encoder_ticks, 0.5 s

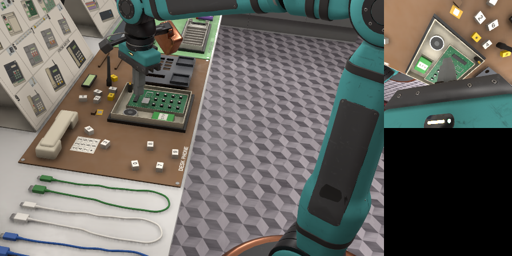R joints 11 -5 116 0 69 100, 576 -99 56, 0 0 -100, 93 -36 0, 0. Camera 49 745 635, 33 -75 -57, -89 -45 8
2171,1991,3364,2048,2835,3187,0

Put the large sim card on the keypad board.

2149,2000,3352,2050,2837,2673,0
